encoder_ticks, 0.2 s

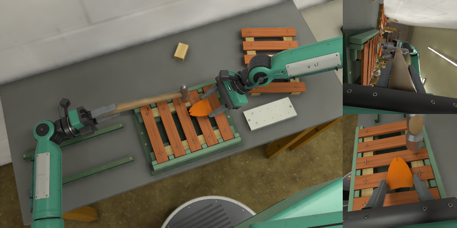R joints 88 56 -121 115 -76 24 -43, 487 -154 80, 9 66 -74, 99 -12 1, 55. L joints 30 31 -35 74 137 -78 -3, 588 129 130, -12 -99 10, 3 10 99, 32. Torso joints 719. Base. Camera 198 131 1060, 30 -16 -94, -45 -89 0
3044,2683,673,3360,1183,2318,1556,55,2389,2397,1655,2889,3608,1156,2009,32,719,0,0,2048

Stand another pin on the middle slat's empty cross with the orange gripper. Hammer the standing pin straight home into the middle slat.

3043,2685,674,3361,1185,2318,1552,45,2383,2388,1676,2915,3640,1161,2025,0,720,0,0,2048
